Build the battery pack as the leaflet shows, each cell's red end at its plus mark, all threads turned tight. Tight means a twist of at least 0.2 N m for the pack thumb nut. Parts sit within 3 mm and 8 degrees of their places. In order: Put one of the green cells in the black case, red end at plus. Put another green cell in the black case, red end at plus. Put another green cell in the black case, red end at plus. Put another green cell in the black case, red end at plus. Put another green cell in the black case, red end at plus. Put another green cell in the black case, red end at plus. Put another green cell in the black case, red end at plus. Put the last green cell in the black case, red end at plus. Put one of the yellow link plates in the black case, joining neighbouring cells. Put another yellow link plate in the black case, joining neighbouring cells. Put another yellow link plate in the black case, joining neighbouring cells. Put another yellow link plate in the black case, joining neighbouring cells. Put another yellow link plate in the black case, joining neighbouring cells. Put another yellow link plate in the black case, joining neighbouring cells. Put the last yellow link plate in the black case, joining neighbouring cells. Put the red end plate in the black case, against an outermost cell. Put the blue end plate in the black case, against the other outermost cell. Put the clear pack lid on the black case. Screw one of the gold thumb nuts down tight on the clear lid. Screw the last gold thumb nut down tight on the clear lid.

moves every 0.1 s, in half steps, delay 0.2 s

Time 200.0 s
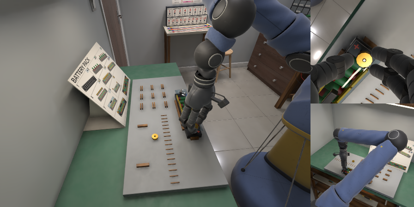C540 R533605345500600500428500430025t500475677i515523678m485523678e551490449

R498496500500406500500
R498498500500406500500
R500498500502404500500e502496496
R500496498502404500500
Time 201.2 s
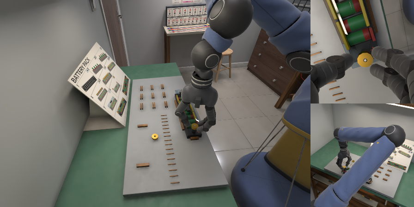C540 R532605345501600500597499477026t500475677i515524678m485524678e555482445

R504498496502402500500e503492492
R504496496500402500500
R506496499500402500500
R506496499500400500500e506492497
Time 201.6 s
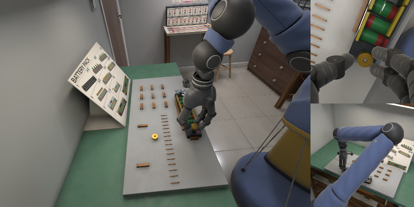C540 R532605344500600500583500556026t500475677i515524678m485524678e557479443

R506498497500400500500
R506498499500402500500
R506498499500402500500e506490497
R506496501500402500500
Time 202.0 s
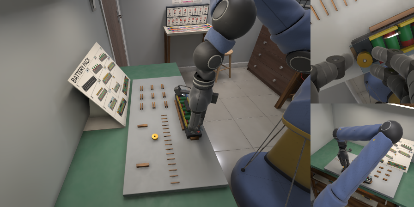C540 R533606344500600500523500597026t500475677i515524678m485524678e559475441

R506496501500402500500e506492499
R506496501500404500500t500501500i500499500
R504498502500406500500t500505500i500495500m500496500
R504498502500406500500e506492499
